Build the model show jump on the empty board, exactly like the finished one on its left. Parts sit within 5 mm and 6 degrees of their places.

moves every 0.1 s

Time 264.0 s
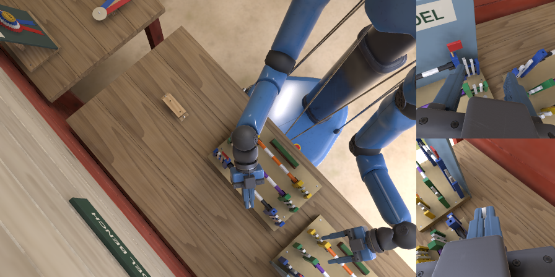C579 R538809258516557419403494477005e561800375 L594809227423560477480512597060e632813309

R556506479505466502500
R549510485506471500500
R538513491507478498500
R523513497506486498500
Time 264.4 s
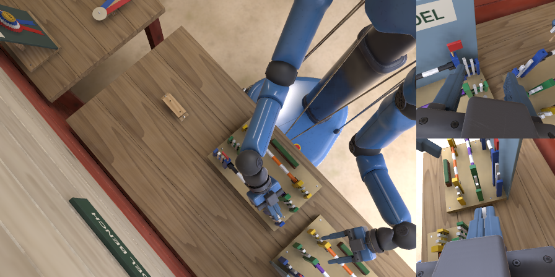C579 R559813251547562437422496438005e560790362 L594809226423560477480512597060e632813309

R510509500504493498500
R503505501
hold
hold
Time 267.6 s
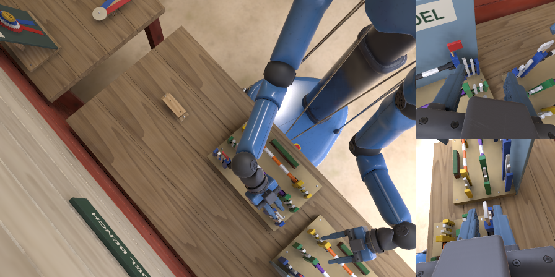C579 R557814256551564442425499434024e558790363 L594809226423560477480512597060e632813309

R461476525497504505540
R451482528496506507540
R446486529495507509540
R444488529494508510535
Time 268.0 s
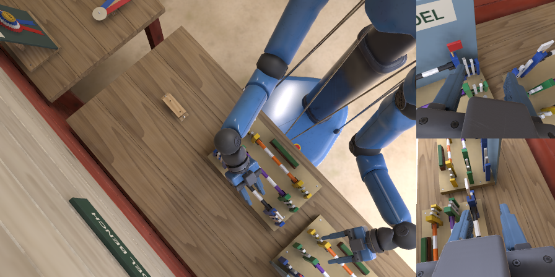C579 R537806267539565434421487440049e553794371 L594809227423560477480512597060e632813309

R444489529495508511500
R444490529496508511500
R444490529496508511500
R443491529497509512500
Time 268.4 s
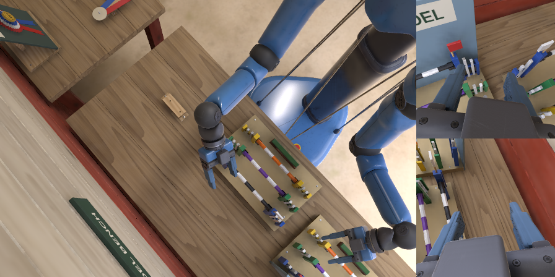C579 R512801280519564426418469452070e547797379 L594809226423560477480512597060e632813309

R443492529498509512500
R443491530498509512500
R443491530498509512500
R445491529499509511500
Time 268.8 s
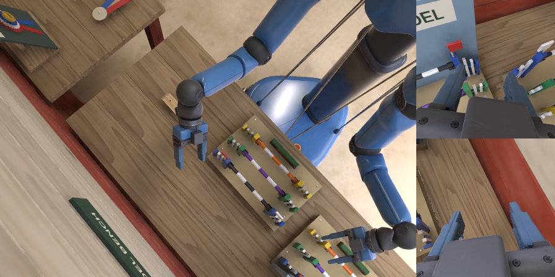C579 R486797293497563422419453465070e541797385 L594809227423560477480512597060e632813309

R451492526500508510500
R458493522500507509500
R471496516500505506500
R483497509500503503500
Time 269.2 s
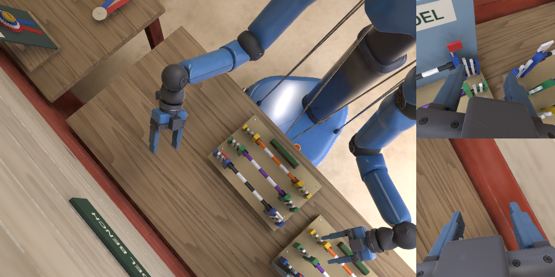C579 R468794302482561423423443473070e536796388 L594809227423560477480512597060e632813309

R493499504500501502500
hold
hold
R500499500
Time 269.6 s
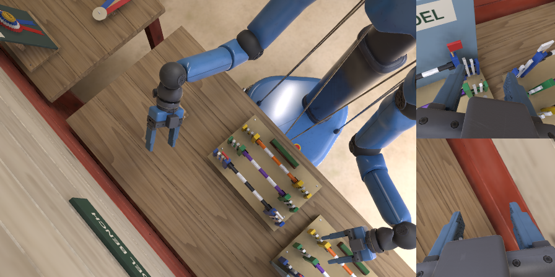C579 R466794303480561423423442473070e536796388 L594809226423560477480512597060e632813309

hold
hold
hold
hold
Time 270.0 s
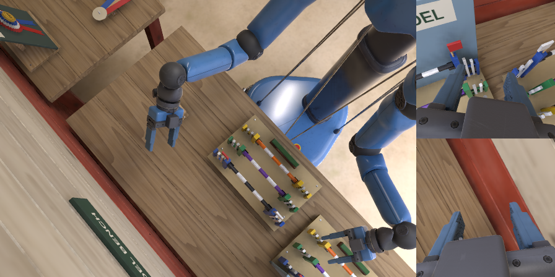C579 R466794303480561423423442473070e536796388 L594809227423560477480512597060e632813309

hold
hold
hold
hold
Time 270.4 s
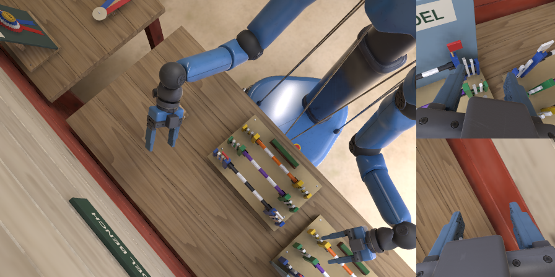C579 R466794303480561423423442473070e536796388 L594809227423560477480512597060e632813309

done
